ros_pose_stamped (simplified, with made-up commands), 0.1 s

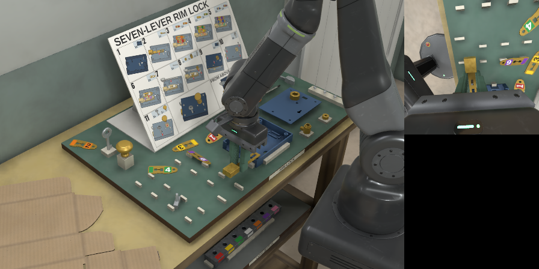R 367 31 891, 0 0 -100, 98 -20 -1, 17. Base. Camera -36 885 1694, 40 -68 -61, -85 -52 2
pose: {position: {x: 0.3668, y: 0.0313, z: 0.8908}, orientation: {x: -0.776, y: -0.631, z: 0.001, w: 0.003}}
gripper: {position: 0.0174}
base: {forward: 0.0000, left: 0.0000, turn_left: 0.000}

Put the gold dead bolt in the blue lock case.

pose: {position: {x: 0.3769, y: -0.0185, z: 0.8954}, orientation: {x: -0.776, y: -0.631, z: 0.002, w: 0.000}}
gripper: {position: 0.0002}
